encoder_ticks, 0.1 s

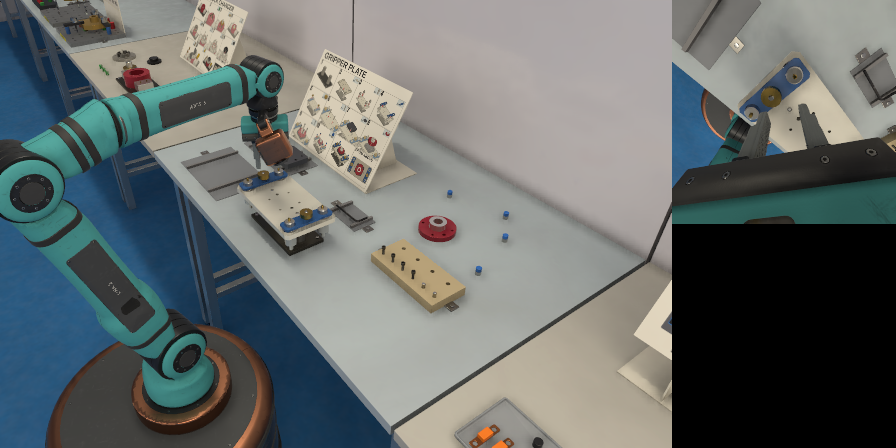R joints -26 -22 115 0 87 132, 389 160 1004, 0 0 -100, 96 -27 0, 38. Base. Camera 111 -1021 1700, 29 75 -59, 93 -37 -1
1755,1792,3356,2051,3043,3546,38,0,0,2048

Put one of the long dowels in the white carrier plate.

1876,1802,3336,2050,3054,3415,22,0,0,2048
